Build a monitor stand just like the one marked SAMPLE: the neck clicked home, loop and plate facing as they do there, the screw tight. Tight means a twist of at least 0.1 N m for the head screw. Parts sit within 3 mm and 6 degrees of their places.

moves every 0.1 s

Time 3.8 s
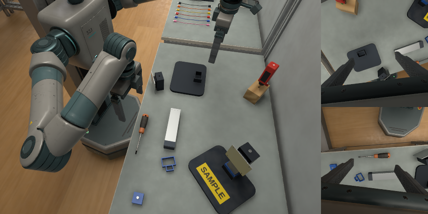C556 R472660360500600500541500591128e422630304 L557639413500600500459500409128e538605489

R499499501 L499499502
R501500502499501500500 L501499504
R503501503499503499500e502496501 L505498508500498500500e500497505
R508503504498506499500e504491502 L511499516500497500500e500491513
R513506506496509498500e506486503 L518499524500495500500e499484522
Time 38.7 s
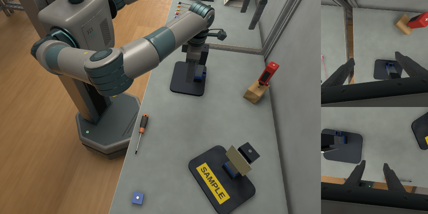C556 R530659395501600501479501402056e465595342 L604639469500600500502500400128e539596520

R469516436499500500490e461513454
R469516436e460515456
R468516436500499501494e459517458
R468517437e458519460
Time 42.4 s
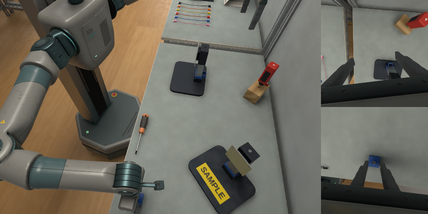C556 R477705287500600500480500402038e393628300 L603638468500600500502500400128e539596519

R500508502
R500514502499500500500
R500516502
R500514502
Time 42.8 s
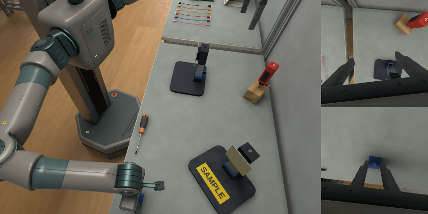C556 R477708287500600500480500402038e393630300 L603638468500600500502500400128e539596519

R500510502
hold
R499502502
hold
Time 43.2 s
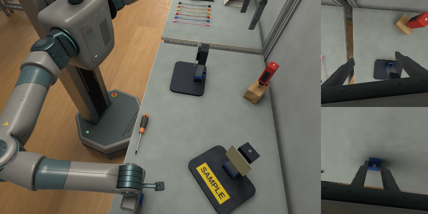C556 R477711287500600500480500402038e394631300 L603638468500600500502500400128e539596519

R499499501500500500462
hold
hold
hold
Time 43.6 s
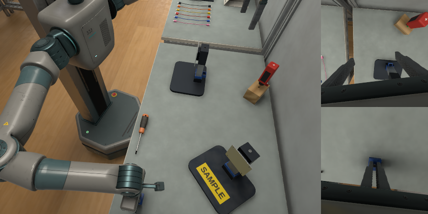C556 R477711287500600500480500402010e394631300 L603638468500600500502500400128e539596519

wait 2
R500497502
R500494502
R501490502
R501486504
R503481509
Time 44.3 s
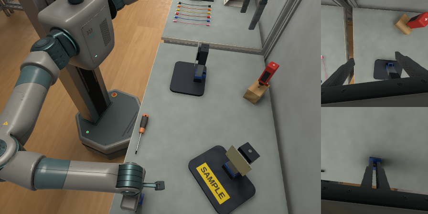C556 R478709288500600500480500402010e394630300 L603638468500600500502500400128e539596519

R505475516
R510468527e511485502
R515463536
R520461545
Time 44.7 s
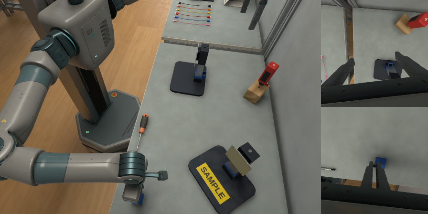C556 R480701294501600499480500402010e395626300 L603638468500600500502500400128e539596519

R524460552
R527462557
R528464560
R528467562e542478510
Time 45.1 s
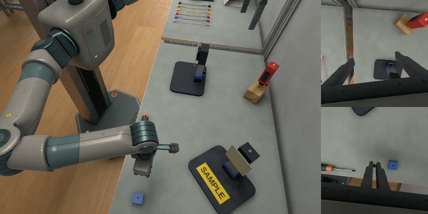C556 R489689311500600499480499402010e404621301 L603638468500600500502500400128e539596519

R529468563
R529469564
R528472565
R528473566
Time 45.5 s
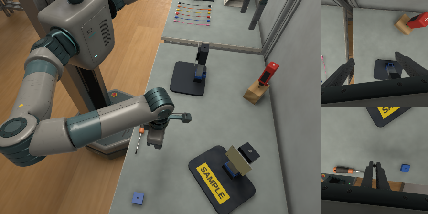C556 R498679331500600499480499402010e417613305 L603639468500600500502500400128e539596519

R528474566e549477523
R529474566
R529475565
R530476565
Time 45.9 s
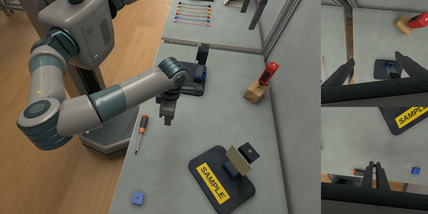C556 R508671351500600499480499402010e433606313 L603639468500600500502500400128e539596519

R531476565
R531476565e550480539
R531475565e548479542
R531475566
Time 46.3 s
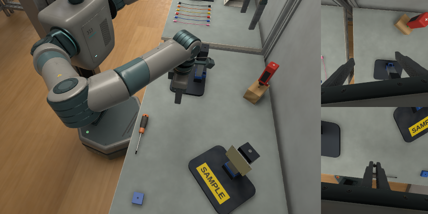C556 R519664372500600499480499402010e449599324 L604639468500600500502500400128e539596519

R532476567
R531478567
R530480567
R529481567
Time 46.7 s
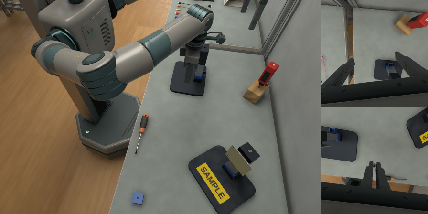C556 R529657393500600499480499402010e463594340 L604639469500600500502500400128e539596520

R529482566
R530483566
R531483567
R532485567
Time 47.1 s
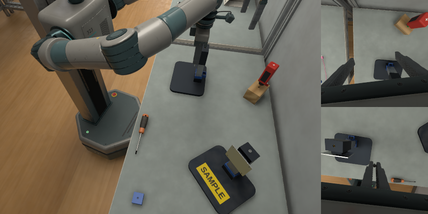C556 R540651414499600499480499402010e476591359 L604639469500600500502500400128e539596520

R532487566
R530493562
R526500556
R521507546
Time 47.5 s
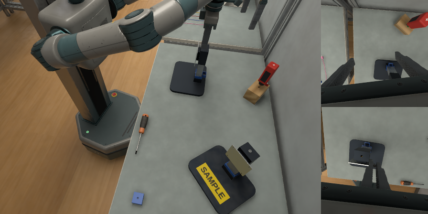C556 R550648435499600499480499402010e485591382 L604639469500600500502500400128e539596520

R515512536
R509513523
R504512513
R501509505
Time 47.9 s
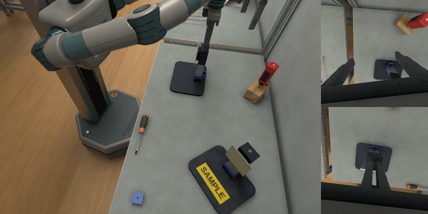C556 R554652444500600499480499402010e488594392 L604639469500600500502500400128e539596519

R499506501
R499503500
hold
hold
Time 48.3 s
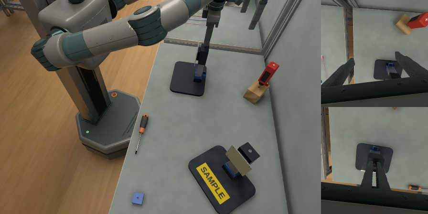C556 R555654445500600500480500402010e489595392 L604639469500600500502500400128e539596519

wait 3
R498499499
R497499498
R497499497
hold
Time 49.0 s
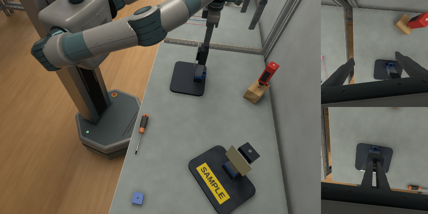C556 R554654444500600500480500402010e489595391 L604639469500600500502500400128e539596519

Re500500501
hold
hold
hold
R498501499
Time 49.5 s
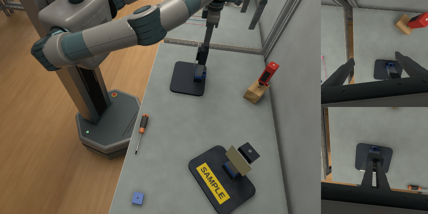C556 R554654444500600500480500402010e488594391 L604639469500600500502500400128e539596520

R497502499
R497504498501500500500
R498506498
R498506498
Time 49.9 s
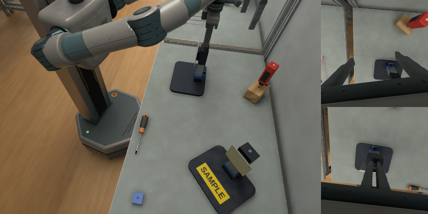C556 R554656444500600500480500402010e488595390 L604639469500600500502500400128e539596520

R498506499
R498505500
hold
R499501500
